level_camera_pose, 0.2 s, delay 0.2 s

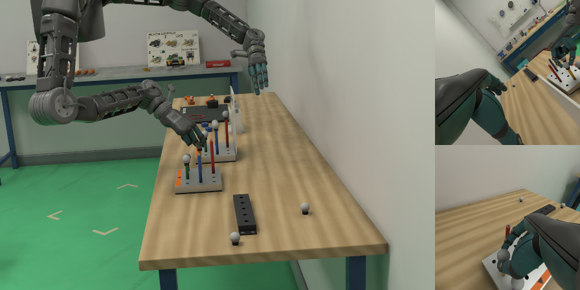R -92 473 1740, 38 88 28, 59 0 -81, 8, tips 18 32 123, 23 64 125, 7 45 62, -10 44 56. L 119 342 1937, 8 93 -35, 3 34 94, 96, tips 15 12 123, 21 -106 124, 4 -106 125, -13 -107 122. Camera 585, -2 27 96, 100 6 0
R477618685538588528559500419008t500500500i500500500m500500500r500500500 L530586734508593465503534594096t500500500i500500500m500500500r500500500

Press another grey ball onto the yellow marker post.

R477617685537589528559501419000t501533485i499467484r500499500
